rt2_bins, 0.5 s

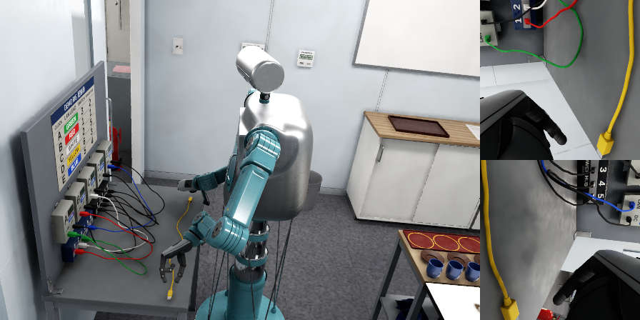R 312 -198 64, -5 -74 -67, 100 -7 0, 13, tips 15 27 125, 15 67 125, 7 44 74. L 303 382 67, -6 74 -67, -100 -7 0, 13, tips 15 -27 124, 15 -67 125, 7 -44 74. Base. Camera 166 1502 1138, -4 -89 -46, -99 -1 10

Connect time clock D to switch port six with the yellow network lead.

0 121 128 122 128 128 127 220 128 128 128 128 128 128 128 128 128 127 128 120 128 128 128 220 128 128 128 128 128 128 128 128 128 128 128 128
